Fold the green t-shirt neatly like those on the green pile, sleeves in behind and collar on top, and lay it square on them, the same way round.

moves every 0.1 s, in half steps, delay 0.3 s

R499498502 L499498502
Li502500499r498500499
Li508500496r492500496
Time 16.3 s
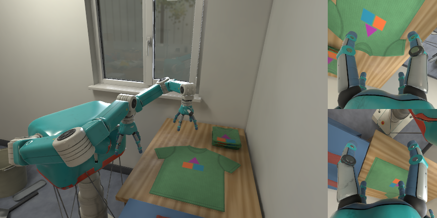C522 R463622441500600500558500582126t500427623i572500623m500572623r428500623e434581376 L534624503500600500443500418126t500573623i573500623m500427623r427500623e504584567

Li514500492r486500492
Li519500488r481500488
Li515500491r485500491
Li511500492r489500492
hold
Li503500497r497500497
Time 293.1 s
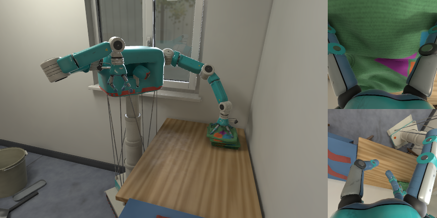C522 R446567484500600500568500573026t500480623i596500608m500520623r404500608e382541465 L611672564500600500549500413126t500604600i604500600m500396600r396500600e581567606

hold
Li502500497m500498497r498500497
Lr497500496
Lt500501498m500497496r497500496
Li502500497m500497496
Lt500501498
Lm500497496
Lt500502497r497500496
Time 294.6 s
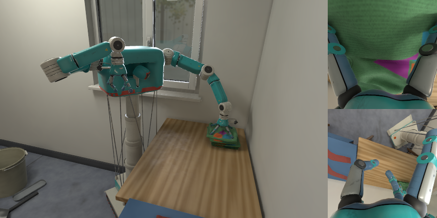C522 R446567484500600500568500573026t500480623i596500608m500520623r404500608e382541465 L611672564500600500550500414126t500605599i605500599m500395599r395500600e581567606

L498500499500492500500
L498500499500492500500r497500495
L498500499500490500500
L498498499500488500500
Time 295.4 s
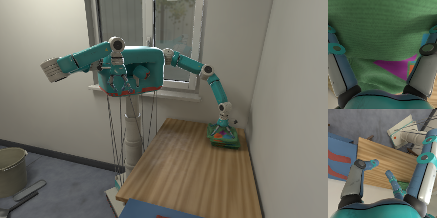C522 R446567484500600500568500573026t500480623i596500608m500520623r404500608e382541465 L610672563500600500558500419126t500605599i605500599m500395599r395500599e580567605

L498500499500494500500m500496494
L500500500500494500500
Li503500495m500495493
L499500502500496500500
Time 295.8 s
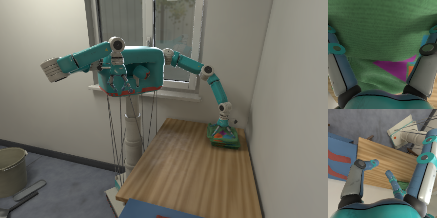C522 R446567484500600500568500573026t500480623i596500608m500520623r404500608e382541465 L610672563500600500563500422126t500605599i605500599m500396600r395500599e580567605

hold
Lm500496493
hold
hold
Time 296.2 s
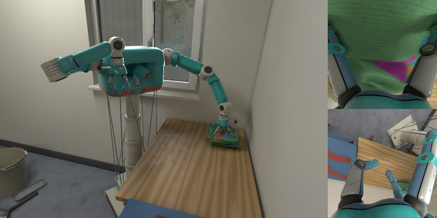C522 R446567484500600500568500573026t500480623i596500608m500520623r404500608e382541465 L610672563500600500564500423126t500605599i605500599m500395599r395500599e580567605

hold
L499496502r496500495
L499490502
L499488502m500496493r496500494
L499486502t500501499m500497496
L500480500t500500499i502500498m500499499r497500495
L500474500t500500499i501500499r499500498
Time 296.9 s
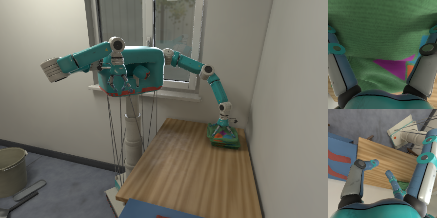C522 R446567484500600500568500573026t500480623i596500608m500520623r404500608e382541465 L610671563500600500564500423126t500605599i605500599m500395599r396500601e581566605

L499470502t500500499i501500499r499500500
L497468503r499500499
L496466502498504499500t500503496m500499498e509464508
L492462504500508497500
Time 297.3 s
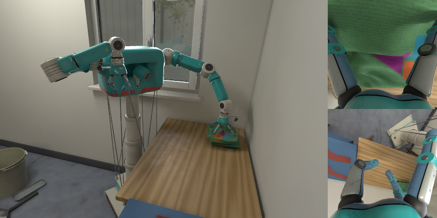C522 R446567484500600501568500573026t500480623i596500608m500520623r404500608e382541465 L610667563500600500564500424126t500602602i603500601m500396601r396500600e582563606

L482460506501516496500
L474460510501524493500
L469462513500530490500
L467464512502534488500
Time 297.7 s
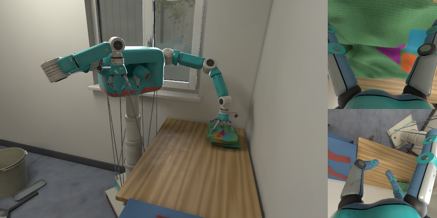C522 R446567484500600501568500573026t500480623i596500608m500520623r404500608e382541465 L609660563502600499561499421126t500603601i604500600m500397602r396500601e584555608

L467466512503534490500
L469470513502530491500
L473476511501526493500
L477480509501524493500
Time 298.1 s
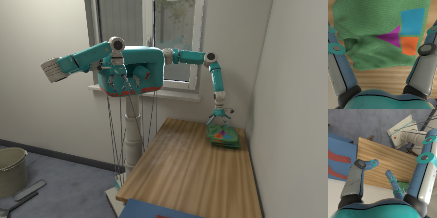C522 R446567484500600500568500573026t500480623i596500608m500520623r404500608e382541465 L603652566510600499540495408126t500603601i604500600m500398603r396500600e586545612

L481484508502520494500
L485486506501514496500
L489490504500508497500
hold
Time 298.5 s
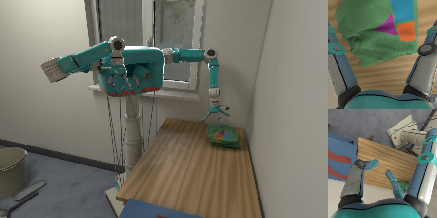C522 R446567484500600500568500573026t500480623i596500608m500520623r404500608e382541465 L597647568516599498521494402126t500603601i604500600m500398603r396500600e586539615

hold
hold
L500498500t500500499i501500499m500498498r499500499
Lt500494507i499500501m500505505r501500501
Lt500484515i496500505m500517514r504500505
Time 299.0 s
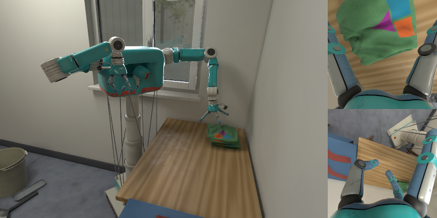C522 R446567484500600500568500573026t500480623i596500608m500520623r404500608e382541465 L595646568517598497516494401126t500603601i604500600m500398603r396500600e586538617

Lt500476517i494500506m500526519r506500506
Lt500476515i494500506m500524516r506500506
Li496500504m500516509r504500504
hold
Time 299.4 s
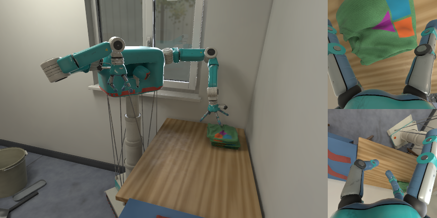C522 R446567484500600500568500573026t500480623i596500608m500520623r404500608e382541465 L596646568517598497516494401126t500592612i602500603m500407611r398500603e586538616

Li502500498r498500498
Li502500498r498500498
L496498502501502498500
L490500502501504496500
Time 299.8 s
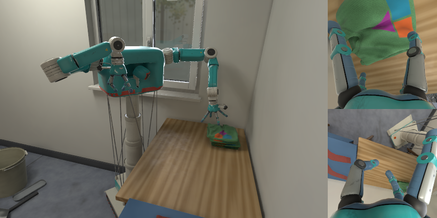C522 R446567484500600500568500573026t500480623i596500608m500520623r404500608e382541465 L596646568517598497516494401126t500572624i595500610m500426623r405500610e586538616

L483504502501506493500
L479506503502508491500
L476506504503510490500
L473508501502512488500
